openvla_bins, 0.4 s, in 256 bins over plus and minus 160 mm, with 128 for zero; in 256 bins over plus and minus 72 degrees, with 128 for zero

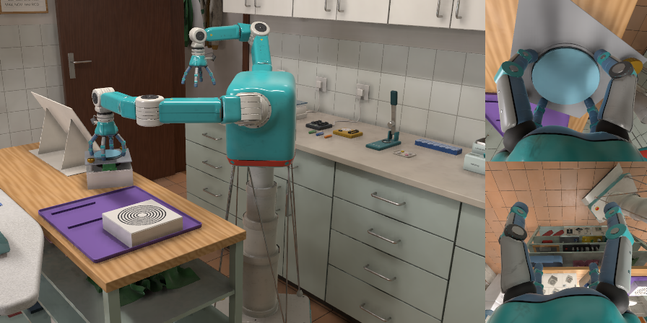R -205 -369 2403, -1 95 32, -9 32 -94, 126, tips 0 -73 123, 72 0 123, 0 72 123, -72 0 123. L -508 -32 1947, -2 95 32, 0 -32 95, 103, tips 0 59 124, 59 0 123, 0 -57 123, -57 0 123. Base. Camera 710, 1 -95 -32

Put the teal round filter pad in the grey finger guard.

128 128 128 128 128 128 255 128 128 128 128 128 128 128 128 128 128 128 128 147 130 122 129 108 121 176 128 128 128 128 128 128 128 128 128 128 128 128 128 128 128
